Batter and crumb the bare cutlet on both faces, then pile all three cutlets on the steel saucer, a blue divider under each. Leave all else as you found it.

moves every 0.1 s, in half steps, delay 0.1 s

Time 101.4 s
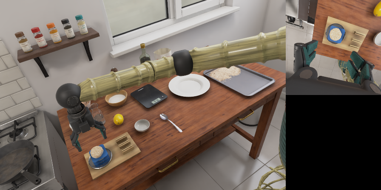C537 R426646378500600500587500549095e530604436

done
